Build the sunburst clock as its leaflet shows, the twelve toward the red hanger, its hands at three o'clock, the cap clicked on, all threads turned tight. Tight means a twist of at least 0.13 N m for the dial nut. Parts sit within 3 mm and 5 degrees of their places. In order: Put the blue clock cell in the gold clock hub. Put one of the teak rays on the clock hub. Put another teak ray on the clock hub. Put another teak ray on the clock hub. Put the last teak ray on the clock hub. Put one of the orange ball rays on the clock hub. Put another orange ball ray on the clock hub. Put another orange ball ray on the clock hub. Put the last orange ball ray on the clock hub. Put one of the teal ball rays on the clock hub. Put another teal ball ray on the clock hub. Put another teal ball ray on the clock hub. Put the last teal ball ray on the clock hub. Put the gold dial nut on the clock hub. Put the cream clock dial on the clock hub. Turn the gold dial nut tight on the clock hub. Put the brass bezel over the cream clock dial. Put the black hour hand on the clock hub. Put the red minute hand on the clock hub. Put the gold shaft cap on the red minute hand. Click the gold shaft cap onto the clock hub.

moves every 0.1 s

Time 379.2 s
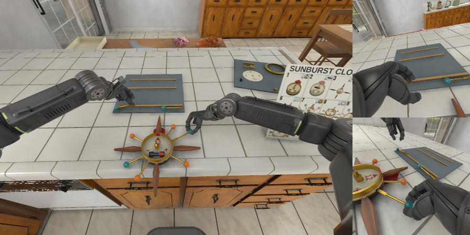C549 R512628344466586462443514581015t512524604i520550605m505553605r492535549l483532546e597573295 L449608368548587507532490406032t513483605i520439605m505438605r492466555l482467550e387568283 E499549

R497499496
R497499497
hold
hold
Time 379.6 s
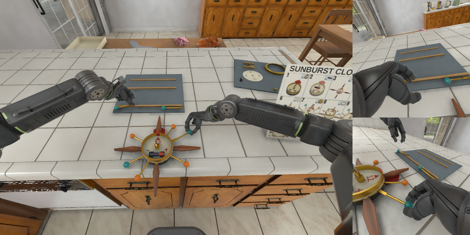C549 R511628344465586463443512582015t512524604i520550605m505553605r492535549l483532546e598574295 L449608368548587507532490406032t513483605i520439605m505438605r492466555l482467550e387568283 E499549

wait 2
R498499498
R496499497
R495499496
R495499495
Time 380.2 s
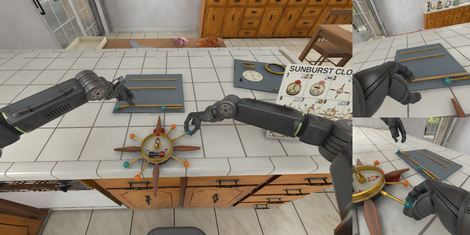C549 R510628343465586463443512582015t512524604i520550605m505553605r492535549l483532546e597574295 L449608368548588507532490406032t513483605i520439605m505438605r492466555l482467550e387568283 E499549

R495499495
R494500495
R494500495501500500500
R494500495
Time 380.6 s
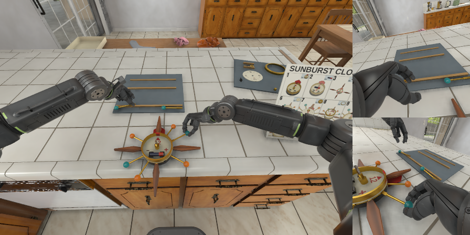C549 R508628342465586464443512582015t512524604i520550605m505553605r492535549l483532546e597574296 L449608368548588507532490406032t513483605i520439605m505438605r492466555l482467550e387568283 E499549

R494499495
R494499495
R494499495
R494499495
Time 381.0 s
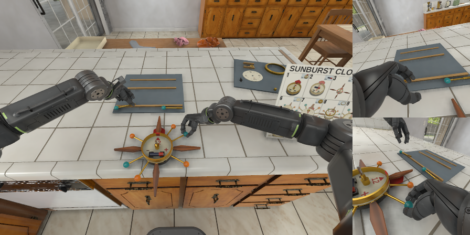C549 R506628341465587464443511582015t512524604i519550605m505553605r492535549l483532546e596574296 L449608368548588507532490406032t513483605i520439605m505438605r492466555l482467550e387568283 E499549

hold
R497499497
hold
hold
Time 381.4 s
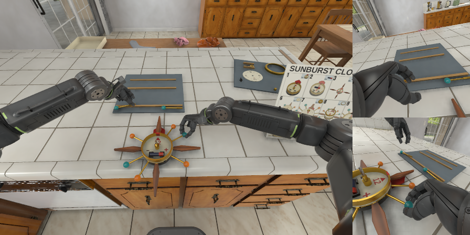C549 R505628340465587464443511582015t512524604i519550605m505553605r492535549l483532546e596574296 L449608368548588507532490406032t513483605i520439605m505438605r492466555l482467550e387568283 E499549

hold
Rt501509498i499497499m500495498
Rt500503499i500499499m500498499
Rt500499500i500501500m500501500
Rt500499500i500501500m500501500
Rt500498500i500502500m500502500
Rt500498500i500503500m500502500
Rt500495500i500508500m500506500r500500501l500500501
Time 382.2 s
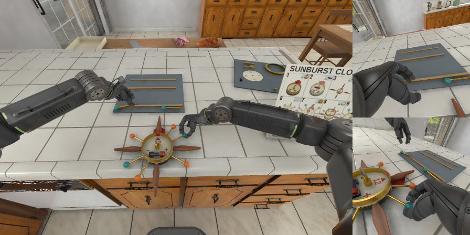C549 R505628340465587464443511582020t512521604i519552605m505555605r492535549l483532546e596574296 L449608368548587507532490406032t513483605i520439605m505438605r492466555l482467550e387568283 E499549

Rt501495500i500509500m500506500r500500503
Rm500505500
Ri500504500r500500503l500501503
Rr500500503
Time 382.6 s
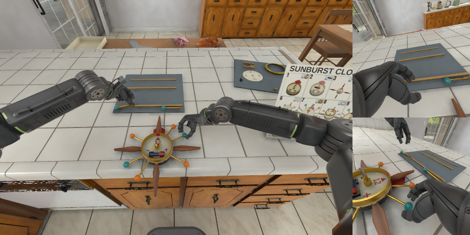C549 R505628340465587464443511582031t513517604i519560605m505561605r492535552l482532547e596574296 L449608368548587507532490406032t513483605i520439605m505438605r492466555l482467550e387568283 E499549

Rr500500502
R501498500r500500502
R505490503l500500501e501492502
R509480507
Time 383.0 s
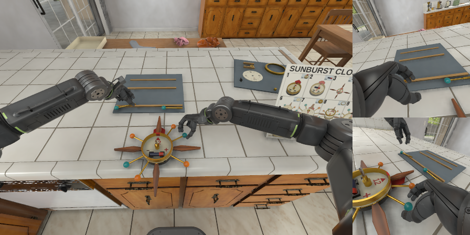C549 R505628340465587464443511582032t513516604i519561605m505561605r492535554l482533549e596574296 L449608368548587507532490406032t513483605i520439605m505438605r492466555l482467550e387568283 E499549

R511473509t500501500r500499501
R511472509
R508480507
R505489503
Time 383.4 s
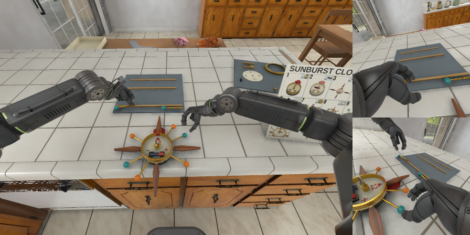C549 R509620344465587464443511582032t513517604i519561605m505561605r492534555l482533550e598569296 L449608368548587507532490406032t513483605i520439605m505438605r492466555l482467550e387568283 E499549

hold
hold
hold
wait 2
R510495499 L509501504501504504500t500501500i500498500m500499500
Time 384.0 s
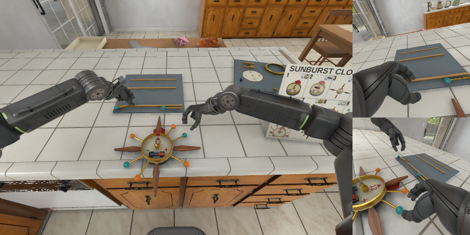C549 R509619344465587464443511582031t513517604i519561605m505561605r492534555l482533550e598569296 L449608368548587507532490406032t513483605i520439605m505438605r492466555l482467550e387568283 E499549

R521491499 L520503509502508509500
R536485499 L534506516504513515500
R547481500 L544508521506516520500t500501500
R554478500 L551509524509518522500
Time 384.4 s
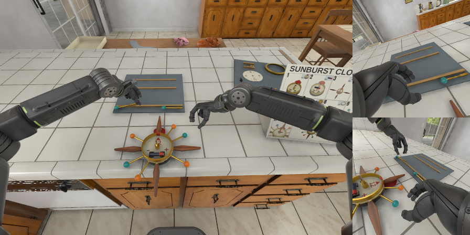C549 R519615344465587464444511582031t513517604i519561605m505561605r492534555l482533550e604567292 L457610372536593504522496402034t513484605i520437605m506437605r492466555l482467550e395569290 E499549

R554478499 L553509525511520523500
R545480499 L553510525512520523500e552497533
R534485499 L550509523512519522500
R521490499 L542508519511516518500
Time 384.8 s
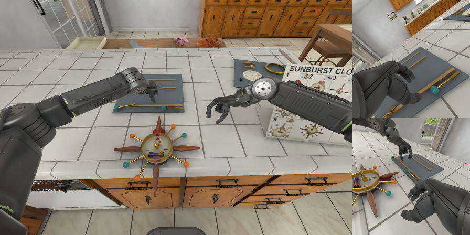C549 R534608345465587464444511582031t513517604i519561605m505561605r492534555l482533550e610564284 L473614381513599510499510401035t513484605i520437605m506437605r492466555l482467550e410569302 E499549

L532506515510513513500
L519504509507508508500
hold
L502500500
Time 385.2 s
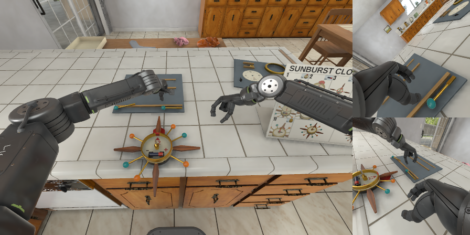C549 R536607345465587464443511582031t513517604i519561605m505561605r492534555l482533550e611564283 L481615386503599517486517403035t513484605i520437605m506437605r492466555l482467550e419569305 E499549

hold
hold
hold
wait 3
R498500499e499497502
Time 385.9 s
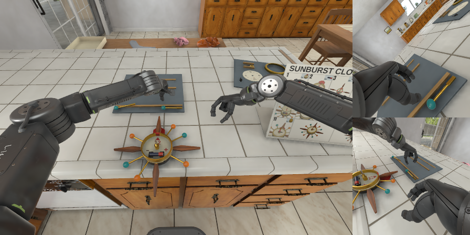C549 R536607345465587464443511582031t513517604i519561605m505561605r492534555l482533550e612564283 L481616386502598517485518403035t513484605i520437605m506437605r492466555l482467550e419569305 E499549

hold
R498499499
hold
hold
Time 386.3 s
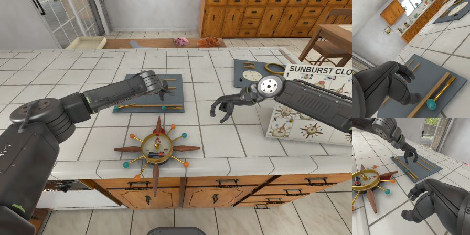C549 R536607345465587464443511582031t513517604i519561605m505561605r492534555l482533550e612563283 L481616386502598517486518403035t513484605i520437605m506437605r492466555l482467550e419569305 E499549

hold
L498509491
L497519484
L496529480500501500500
L496532482
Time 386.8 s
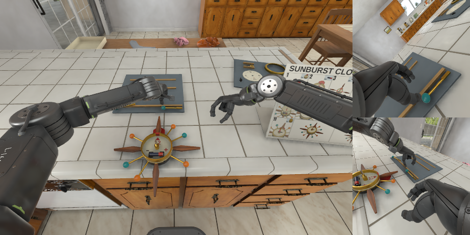C549 R536607345465587464443511582031t513517604i519561605m505561605r492534555l482533550e611563283 L480621382502598518485518403035t513484605i520437605m506437605r492466555l482467550e417572304 E499549

L497531489
L498526496
L500517499
hold
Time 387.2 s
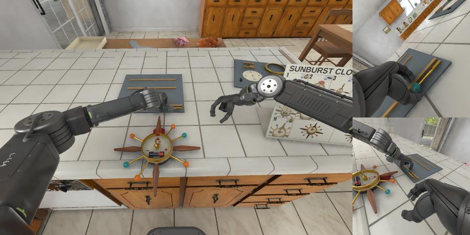C549 R536607345465587464443511582031t513517604i519561605m505561605r492534555l482533550e612563283 L480630380502598517485518403035t513484605i520437605m506437605r492466555l482467550e417577302 E499549

hold
hold
L499499499
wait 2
Lt500494500i500505500m500505500
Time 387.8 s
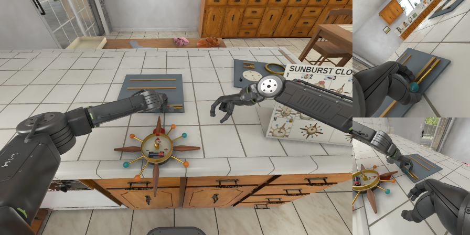C549 R536607345465587464443511582031t513517604i519561605m505561605r492534555l482533550e612563283 L480630380503598517485518403035t513484605i520437605m506437605r492466555l482467550e417577302 E499549

hold
Lt500494500i500505500m500505500
Lt500495500i500505500m500505500
Lt500495500i500505500m500505500
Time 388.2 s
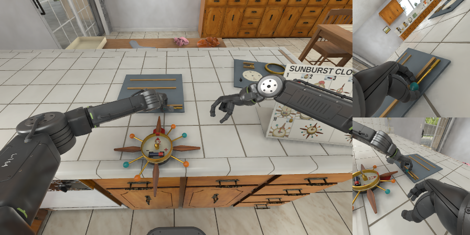C549 R536607345465587464443511582031t513517604i519561605m505561605r492534555l482533550e612563283 L480630380503598517485518403023t513478605i520442605m505443605r492466555l482467550e417577302 E499549

Li500505500m500505500
Li500505500m500505500
Lt500500499i500505500m500500499
Lt500498499i500502500m500502499
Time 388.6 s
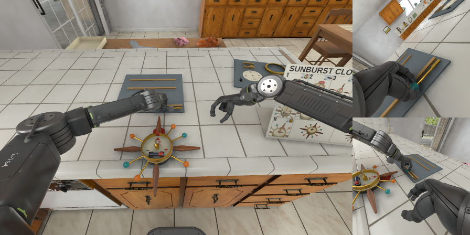C549 R536607345465587464443511582031t513517604i519561605m505561605r492534555l482533550e612563283 L480630380503598517485518403018t513477605i521448606m506446605r492466555l482467550e417577302 E499549

Lt500490497i499502499m500504498
Lt501483496i499504498m499507498r500500498l501499498
Lt501484496i499505498
Lt501487496i499506498m499508497r500500497
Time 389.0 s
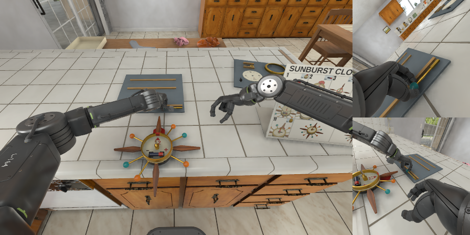C549 R536607345465587464443511582031t513517604i519561605m505561605r492534555l482533550e612563283 L480630380503598517485518403015t513474604i520447605m505446606r492466553l482467548e417577302 E499549

Ll501500498
Lr500500498
Lr500500498l500500498
hold
Lr500500498l500500498
Lr500500498l501502500
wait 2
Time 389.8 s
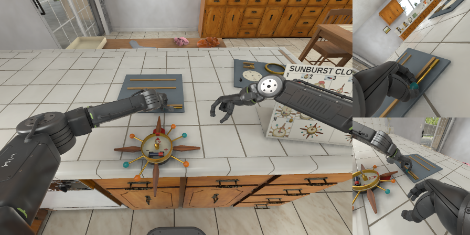C549 R536607345465587464443511582031t513517604i519561605m505561605r492534555l482533550e612563283 L480630380503598517485518403015t513474604i520448605m505446605r492466549l483468546e417577302 E499549

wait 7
L499488499
L499475498500501500500e496484504
L496463496500504499500
L493457493500510499500
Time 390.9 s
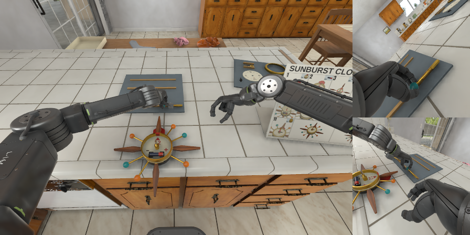C549 R536607345465586464443511582031t513517604i519561605m505561605r492534555l482533550e612563283 L480624380503598517483518403015t513474604i520448605m505446605r492466549l483468546e415573303 E499549

L487458490500519498500
L482461486500527498500
L475469481499533497500
L469476477499535496500
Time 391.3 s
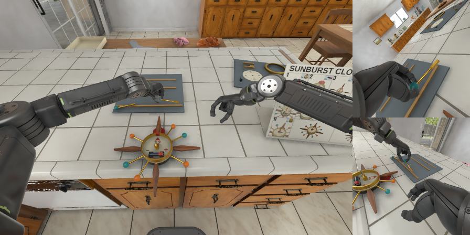C549 R536607345465586464443511582031t513517604i519561605m505561605r492534555l482533550e612563283 L475612376509598515460518410015t513474604i520448605m505446605r492466549l483468546e405566299 E499549

L465486474499536496500
L462493472499536496500
L462502473499536496500
L465509474498536496500
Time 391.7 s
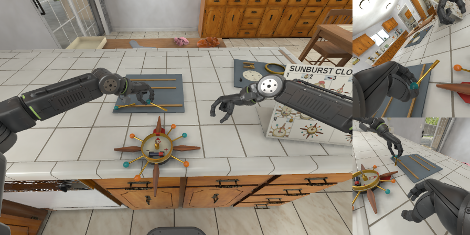C549 R536607345465587464443511582031t513517604i519561605m505561605r492534555l482533550e612563283 L466609368516598509431518429015t513474604i520448605m505446605r492466549l483468546e393564291 E499549

L471517478498537496500
L478525482498535496500
L486532484499526496500
L493538485499516497500e507520499
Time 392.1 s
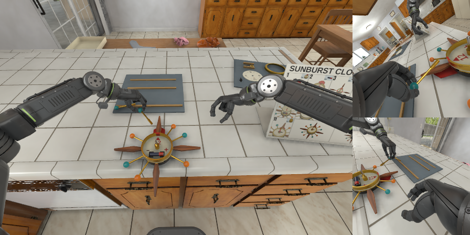C549 R536607345465587464443511582031t513517604i519561605m505561605r492534555l482533550e612563283 L456616361522598499409520464015t513474604i520448605m505446605r492466549l483468546e393571288 E499549

L498538486
L501533489
L501522492
L501511496
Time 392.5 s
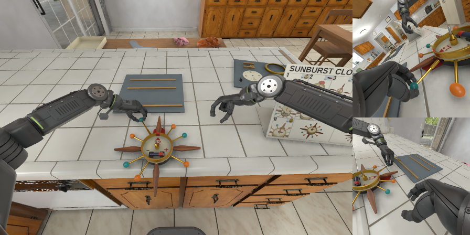C549 R536607345465587464443511582031t513517604i519561605m505561605r492534555l482533550e612563283 L456627357523597497407521469015t513474604i520448605m505446605r492466549l483468546e394576287 E499549

hold
hold
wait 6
L501499499
hold
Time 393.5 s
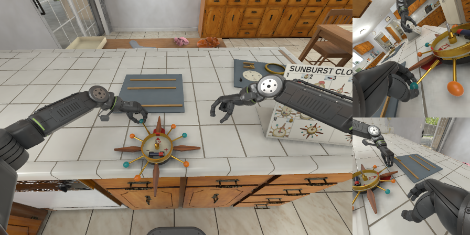C549 R536607345465587464443511582031t513517604i519561605m505561605r492534555l482533550e612563283 L456629357523597497407521469015t513474604i520448605m505446605r492466549l483468546e394576287 E499549

hold
hold
L501499495
L503499493500501500500
L504499491
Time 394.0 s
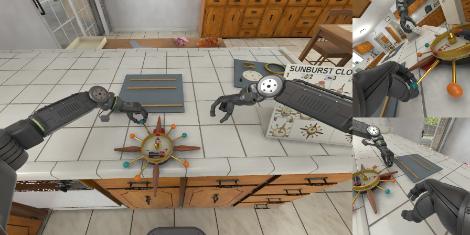C549 R536607345465587464443511582031t513517604i519561605m505561605r492534555l482533550e612563283 L457629356523597497407521469015t513474604i520448605m505446605r492466549l483468546e394576287 E499549

L504499492
hold
hold
hold
